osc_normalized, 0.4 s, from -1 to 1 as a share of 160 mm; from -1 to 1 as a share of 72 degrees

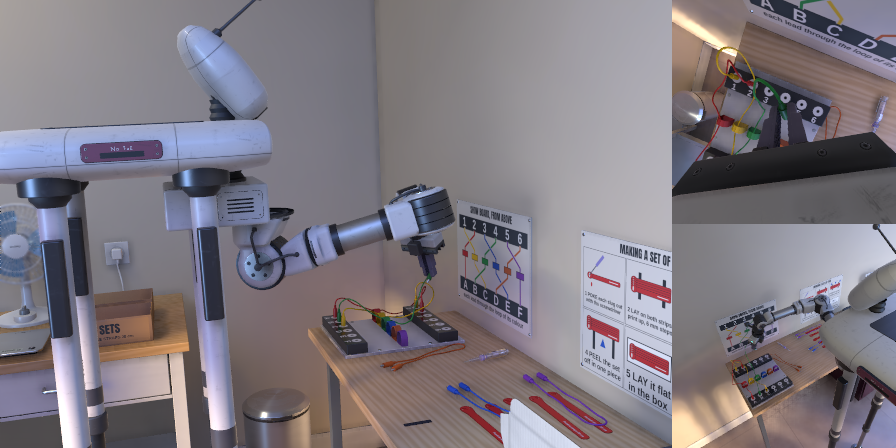R 728 284 179, 30 20 -93, 57 -82 1, 11. Base. Camera 43 -1409 608, 24 96 -16, 97 -25 -5

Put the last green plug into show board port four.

[0.025, 0.056, -0.283, 0.129, -0.316, -0.239, 0.99, 0.000, 0.000, 0.000]
